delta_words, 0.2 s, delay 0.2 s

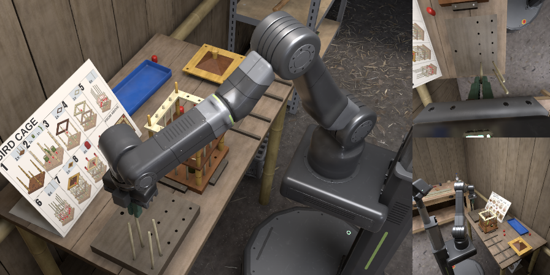R -161 906 582, 0 100 0, 89 0 -45, 6. Base. Camera 1081, 0 75 67, 100 0 0

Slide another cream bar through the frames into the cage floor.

R up 13 near 1 close 6 B500500500
